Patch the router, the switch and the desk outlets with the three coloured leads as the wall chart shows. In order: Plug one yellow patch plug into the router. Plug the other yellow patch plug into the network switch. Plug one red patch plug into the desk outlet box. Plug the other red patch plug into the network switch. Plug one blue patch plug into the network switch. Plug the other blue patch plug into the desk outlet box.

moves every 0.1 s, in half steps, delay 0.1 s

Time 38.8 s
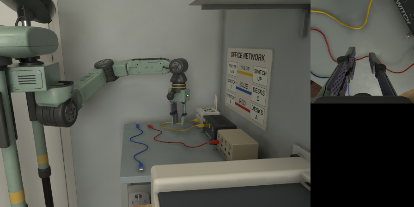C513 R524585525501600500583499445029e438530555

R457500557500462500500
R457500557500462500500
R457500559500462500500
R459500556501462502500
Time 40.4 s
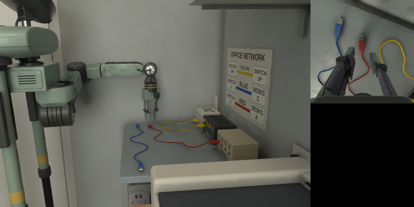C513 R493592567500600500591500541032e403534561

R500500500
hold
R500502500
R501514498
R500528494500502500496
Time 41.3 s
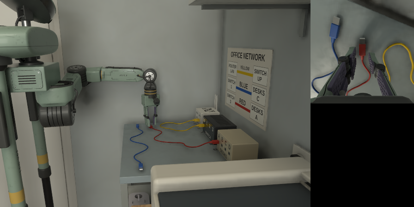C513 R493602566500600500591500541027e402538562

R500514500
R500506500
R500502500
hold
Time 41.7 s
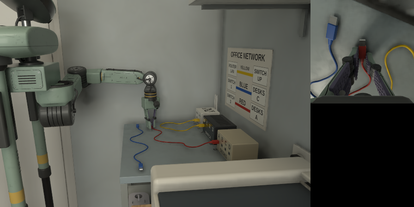C513 R493603566500600500591500541014e402539562

hold
R501486498500502500500
R505468494500506500500
R513456488500518500500
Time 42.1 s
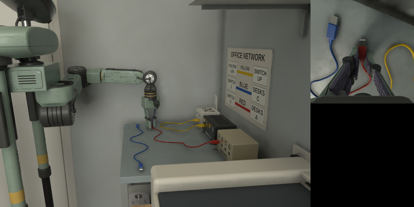C513 R493601566500600500592500540014e402538562

R521452479500528500500
R525454473500536500500e524478495
R527454471500540500500
R529458470500538500500
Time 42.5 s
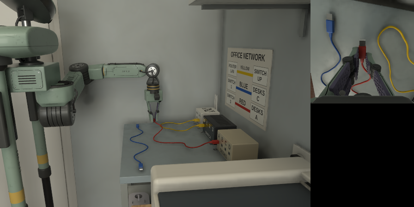C513 R498591561500600500599500517014e407534561

R531464470500540500500
R535478464500540500500
R538488459500540500500
R540496459500538500500e543502497
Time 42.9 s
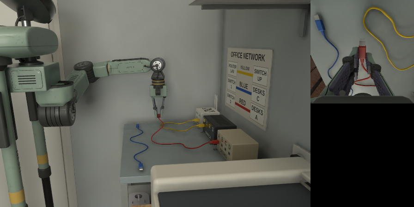C513 R505586554500600500599500488014e415533561

R542500458500540500500e544500495
R541502456500540500500e546502494
R541502456500540500500e546506494
R543502456500540500500e550508493
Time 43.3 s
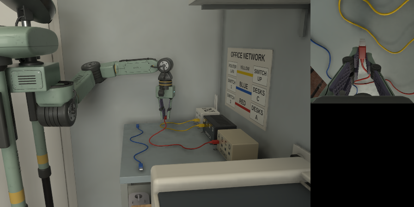C513 R512586546500600500593500464014e422533560

R541502456499540498500e548508492
R541502456499538498500e547506490
R541502456499540498500e548506487
R541502456500540500500
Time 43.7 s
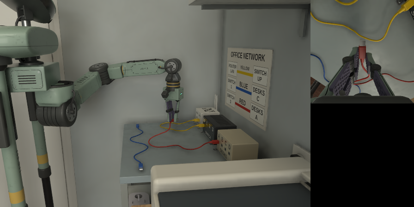C513 R521586537500600500579500439014e432535558

R541502456500540500500
R543502456500540500500
R542502458500538500500
R542502458501538498500
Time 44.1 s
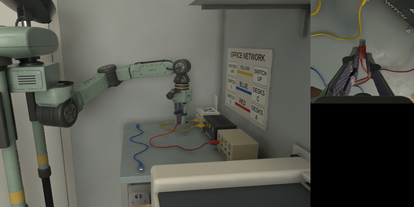C513 R530586527500600500558500419014e443537555

R541502456501540498500e546500478
R541502456500540500500e545502476
R541502456500540500500e548502473
R542506458500538500500
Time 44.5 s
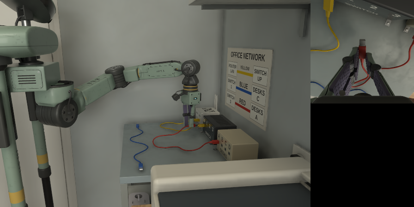C513 R538587519500600500533500406014e453537550

R539510463499534498500
R534522473499524498500
R529534485499516498500
R521536494
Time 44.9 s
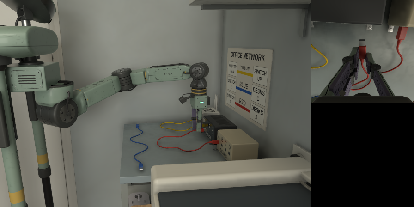C513 R546590512500600500512500401014e461540545

R514528498500502500500
R506516500
hold
hold
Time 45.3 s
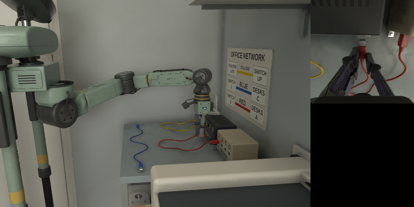C513 R548595511500600500510500401014e464544544

hold
R500500500
R502500499
R506500500
R515500502
R520500502
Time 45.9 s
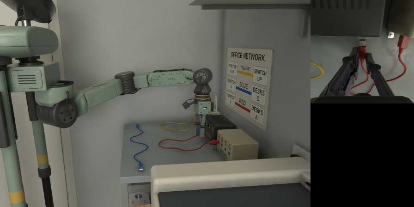C513 R549595511500600500510500401014e464544544

R521500502500502500500e516492485
R521500502e514492485
R521498502
R523500501
